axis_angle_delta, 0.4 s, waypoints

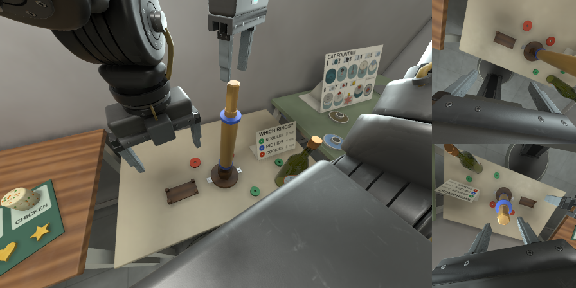R 372 -233 1159, 0 0 -100, -37 93 0, 56. L 313 -43 1057, 0 0 -100, 0 -100 0, 110. Base. Camera 116 -38 1296, 55 -32 -77, -50 -86 0

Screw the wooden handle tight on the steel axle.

right position: 0.0 0.0 0.8; rotation: -0.94 0.19 -0.28 0.1
left position: 0.0 -0.1 0.0
base: 0.0 0.0 0.0
